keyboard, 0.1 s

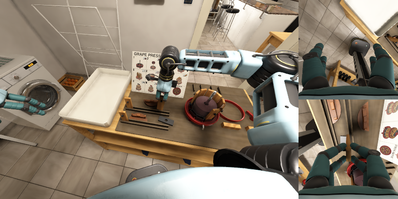R 70 411 340, -1 100 1, 30 -1 95, 6, tips 19 -11 130, 19 12 131, -19 12 131, -19 -11 131. L -454 311 167, 0 100 0, 87 0 50, 112, tips 19 66 131, 19 -66 131, -19 -66 131, -19 66 131. Base. Camera 1462, 0 79 62, 100 0 0

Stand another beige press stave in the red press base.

R> d25 r6 s8 e1 x6
